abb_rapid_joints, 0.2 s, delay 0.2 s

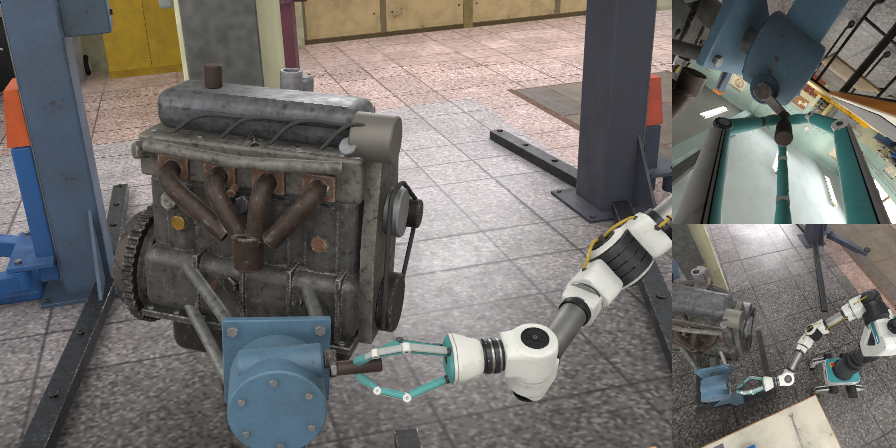R joints 57 -5 -77 55 -54 -49 12, 832 224 855, 98 20 1, -20 98 -7, 16, tips 0 -13 198, 11 7 198, -17 7 199. Torso joints 240. Camera 668 1348 1606, 15 -91 -40, -99 -14 -7
MoveAbsJ [57.0,-5.3,-77.2,54.6,-53.7,-49.1,11.5], vmax, fine, tool0;
g_MoveTo 16.2;
Set_thumb [0.0,-12.8,198.2];
Set_index [10.7,6.9,198.3];
Set_middle [-16.6,6.6,199.3];
Set_torso [240.2];

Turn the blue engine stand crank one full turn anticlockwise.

MoveAbsJ [60.0,-4.3,-89.4,48.4,-51.9,-50.8,-31.6], vmax, fine, tool0;
g_MoveTo 51.0;
Set_thumb [-1.0,22.9,182.2];
Set_index [-30.3,-19.1,173.3];
Set_middle [36.4,-11.4,170.3];
